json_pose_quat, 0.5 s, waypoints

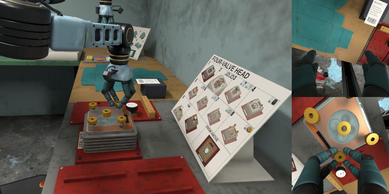R 403 -331 920, 0 0 -100, -68 74 0, 13, tips 19 -14 131, 19 14 131, -19 15 131, -19 -15 131. L 518 134 1090, 0 0 -100, 0 -100 0, 112, tips 19 66 131, 19 -66 131, -19 -66 131, -19 66 131. Base. Camera 155 -934 1213, 47 80 -38, 87 -48 7
{"right": {"position": [0.403, -0.331, 0.920], "rotation": [0.000, 0.363, -0.932, 0.000], "gripper": 0.013, "thumb": [0.019, -0.014, 0.131], "index": [0.019, 0.014, 0.131], "middle": [-0.019, 0.015, 0.131], "ring": [-0.019, -0.015, 0.131]}, "left": {"position": [0.518, 0.134, 1.090], "rotation": [0.000, -1.000, 0.000, 0.001], "gripper": 0.112, "thumb": [0.019, 0.066, 0.131], "index": [0.019, -0.066, 0.131], "middle": [-0.019, -0.066, 0.131], "ring": [-0.019, 0.066, 0.131]}, "base": [0.000, 0.000, 0.000]}

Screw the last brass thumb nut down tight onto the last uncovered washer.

{"right": {"position": [0.402, -0.331, 0.920], "rotation": [0.001, 0.860, -0.511, -0.002], "thumb": [0.019, -0.015, 0.131], "index": [0.019, 0.015, 0.131]}}
